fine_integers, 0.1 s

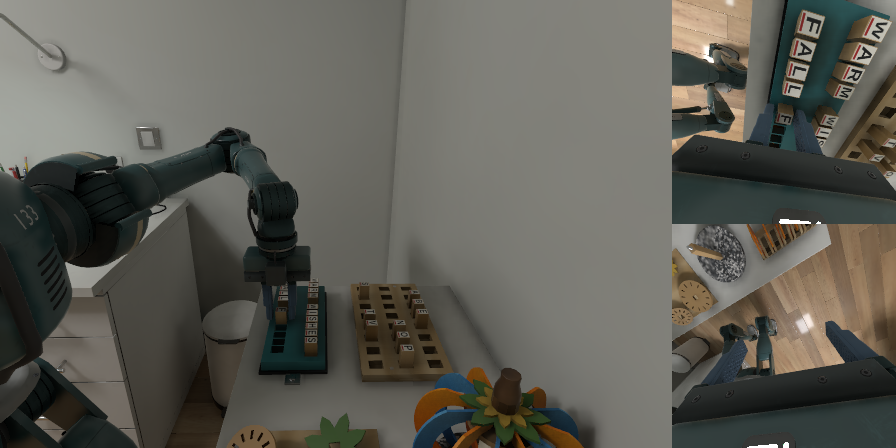R 373 -361 290, 0 0 -100, 0 -100 0, 110. L 340 288 30, 1 -1 -100, 97 26 1, 29. Base. Camera 564 -266 432, -20 91 -36, 97 22 1
37286,-36068,28983,-31413,-3,-2,11000,33971,28810,2996,19075,24760,17,2880,0,0,0

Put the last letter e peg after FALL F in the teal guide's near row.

37284,-36072,28991,-31413,-1,-4,11000,33970,28810,3598,19072,24760,16,3180,-1,1,0
